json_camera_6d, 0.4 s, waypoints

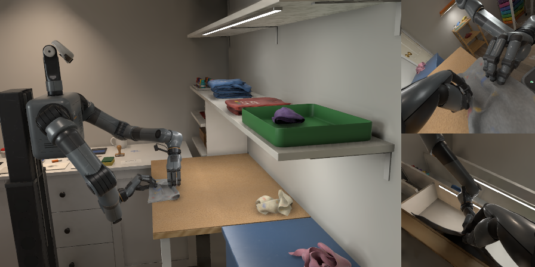R -225 240 1724, 88 18 45, 24 -97 -9, 0, tips 15 39 124, 24 49 124, 6 52 125, -13 48 121. L -133 237 1729, 4 97 23, -7 -23 97, 0, tips 19 -59 116, 25 -65 123, 6 -43 123, -13 -53 121. Base. Camera 1463, -4 -97 -22
{"right": {"position": [-0.225, 0.240, 1.724], "rotation": [-0.416, -0.184, 0.890, 0.245, -0.966, -0.086], "gripper": 0.000, "thumb": [0.015, 0.039, 0.124], "index": [0.024, 0.049, 0.124], "middle": [0.006, 0.052, 0.125], "ring": [-0.013, 0.048, 0.121]}, "left": {"position": [-0.133, 0.237, 1.729], "rotation": [-0.997, 0.057, -0.058, -0.070, -0.232, 0.970], "gripper": 0.000, "thumb": [0.019, -0.059, 0.116], "index": [0.025, -0.065, 0.123], "middle": [0.006, -0.043, 0.123], "ring": [-0.013, -0.053, 0.121]}, "base": [0.000, 0.000, 0.000]}

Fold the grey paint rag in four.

{"right": {"position": [-0.237, 0.231, 1.719], "rotation": [-0.416, -0.185, 0.890, 0.245, -0.966, -0.086], "gripper": 0.000, "thumb": [0.021, 0.074, 0.108], "index": [0.022, 0.030, 0.115], "middle": [0.006, 0.042, 0.119], "ring": [-0.013, 0.048, 0.121]}, "left": {"position": [-0.129, 0.223, 1.732], "rotation": [-0.994, 0.064, -0.092, -0.104, -0.230, 0.968], "gripper": 0.000, "thumb": [0.020, -0.067, 0.111], "index": [0.024, -0.055, 0.120], "middle": [0.006, -0.038, 0.120], "ring": [-0.013, -0.053, 0.121]}, "base": [0.000, 0.000, 0.000]}
